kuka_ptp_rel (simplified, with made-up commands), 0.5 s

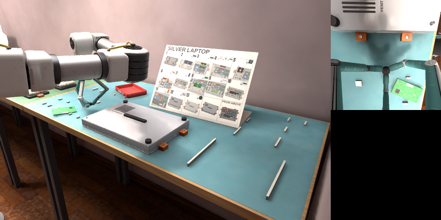R joints 92 24 -83 94 -94 96 102, 511 12 9, -1 0 -100, -85 53 0, 14, tips 0 -14 166, 13 7 167, -10 6 166. Torso joints 262. Base. Camera -113 -816 418, 76 52 -39, 56 -83 -1

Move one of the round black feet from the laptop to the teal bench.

PTP_REL {A1 -1.46, A2 -0.28, A3 -0.87, A4 -0.68, A5 -1.46, A6 -1.44, A7 -0.39}
GRIP(0.0)
